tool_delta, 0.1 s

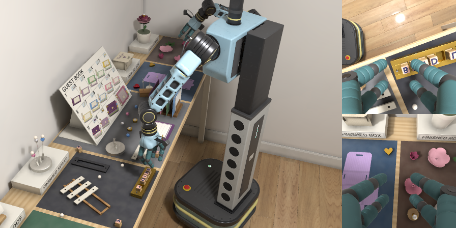R 112 946 2045, -56 82 13, 23 0 97, 33, tips 19 -24 131, 19 24 131, -19 24 131, -19 -24 131. L -29 1067 1140, 10 99 -9, -61 -1 -79, 33, tips 19 24 131, 19 -25 131, -19 -25 131, -19 25 131. Base. Camera 1147, 3 59 81, 100 -4 0

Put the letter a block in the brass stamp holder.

R500500500500500500499t500500500i500500500m500500500r500500500 L490473498509506449499i500500500m500500500r500500500 B500500500
